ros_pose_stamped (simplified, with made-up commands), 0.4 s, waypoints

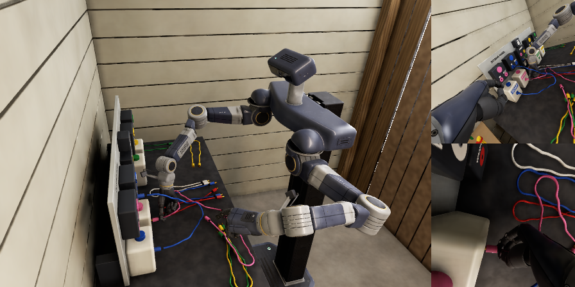R 600 39 64, 29 76 -59, -27 -53 -81, 0, tips 14 46 123, 25 56 126, 6 49 125, -10 42 56, -22 42 51. L 408 425 336, 13 -32 -94, -75 58 -30, 0, tips 32 -78 94, 29 -110 121, 5 -40 64, -10 -38 58, -22 -38 54. Base. Camera 640 1028 1014, -23 -83 -51, -97 25 2
right_pose: {position: {x: 0.5999, y: 0.0386, z: 0.0642}, orientation: {x: -0.871, y: 0.190, z: -0.068, w: 0.448}}
right_gripper: {position: 0.0000}
right_thumb: {thumb_x: 0.0144, thumb_y: 0.0456, thumb_z: 0.1232}
right_index: {index_x: 0.0245, index_y: 0.0562, index_z: 0.1258}
right_middle: {middle_x: 0.0057, middle_y: 0.0488, middle_z: 0.1246}
right_ring: {ring_x: -0.0103, ring_y: 0.0423, ring_z: 0.0559}
right_little: {little_x: -0.0220, little_y: 0.0418, little_z: 0.0509}
left_pose: {position: {x: 0.4079, y: 0.4254, z: 0.3355}, orientation: {x: 0.421, y: -0.890, z: 0.173, w: 0.009}}
left_gripper: {position: 0.0000}
left_thumb: {thumb_x: 0.0322, thumb_y: -0.0784, thumb_z: 0.0939}
left_index: {index_x: 0.0291, index_y: -0.1100, index_z: 0.1212}
left_middle: {middle_x: 0.0054, middle_y: -0.0402, middle_z: 0.0637}
left_ring: {ring_x: -0.0096, ring_y: -0.0376, ring_z: 0.0583}
left_little: {little_x: -0.0223, little_y: -0.0378, little_z: 0.0544}
base: {forward: 0.0000, left: 0.0000, turn_left: 0.000}

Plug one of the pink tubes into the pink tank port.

right_pose: {position: {x: 0.6097, y: 0.0365, z: 0.0666}, orientation: {x: -0.868, y: 0.191, z: -0.080, w: 0.452}}
right_thumb: {thumb_x: 0.0199, thumb_y: 0.0792, thumb_z: 0.1035}
right_index: {index_x: 0.0195, index_y: 0.0365, index_z: 0.1166}
right_middle: {middle_x: 0.0043, middle_y: 0.0316, middle_z: 0.1137}
right_ring: {ring_x: -0.0107, ring_y: 0.0425, ring_z: 0.0557}
right_little: {little_x: -0.0214, little_y: 0.0410, little_z: 0.0512}
left_pose: {position: {x: 0.4095, y: 0.4252, z: 0.3350}, orientation: {x: 0.421, y: -0.890, z: 0.173, w: 0.010}}
left_thumb: {thumb_x: 0.0324, thumb_y: -0.0776, thumb_z: 0.0945}
left_index: {index_x: 0.0290, index_y: -0.1100, index_z: 0.1212}
left_ring: {ring_x: -0.0098, ring_y: -0.0372, ring_z: 0.0591}
left_little: {little_x: -0.0222, little_y: -0.0379, little_z: 0.0543}
base: {forward: 0.0003, left: 0.0000, turn_left: 0.000}
